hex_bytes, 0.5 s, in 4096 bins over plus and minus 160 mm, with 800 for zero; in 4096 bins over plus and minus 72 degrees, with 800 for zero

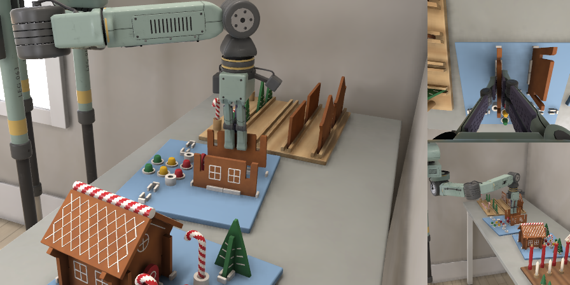R 61 391 903, 4 100 -1, -29 0 -96, 7. Base. Camera 474, 1 40 91, 100 -3 0

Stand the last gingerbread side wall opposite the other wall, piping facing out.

7EF7F98787E88017FFEEE800800800
